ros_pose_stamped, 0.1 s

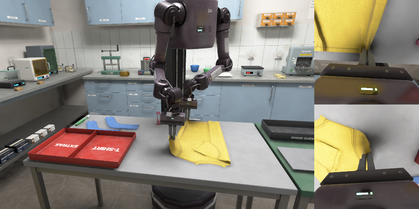R 276 -366 60, -1 -1 -100, -74 -67 1, 4. L 111 -96 32, -3 -2 -100, -74 -67 3, 4. Base. Camera 903 -929 509, -76 57 -32, 61 79 -2
right_pose: {position: {x: 0.2759, y: -0.3660, z: 0.0602}, orientation: {x: 0.914, y: -0.406, z: -0.003, w: 0.007}}
right_gripper: {position: 0.0043}
left_pose: {position: {x: 0.1112, y: -0.0958, z: 0.0320}, orientation: {x: 0.913, y: -0.408, z: -0.007, w: 0.015}}
left_gripper: {position: 0.0036}
base: {forward: 0.0000, left: 0.0000, turn_left: 0.000}

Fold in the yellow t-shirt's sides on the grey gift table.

right_pose: {position: {x: 0.2870, y: -0.3562, z: 0.0724}, orientation: {x: 0.914, y: -0.406, z: -0.006, w: 0.019}}
right_gripper: {position: 0.0054}
left_pose: {position: {x: 0.1138, y: -0.0928, z: 0.0366}, orientation: {x: 0.912, y: -0.407, z: -0.017, w: 0.039}}
left_gripper: {position: 0.0000}
base: {forward: -0.0001, left: 0.0000, turn_left: 0.000}
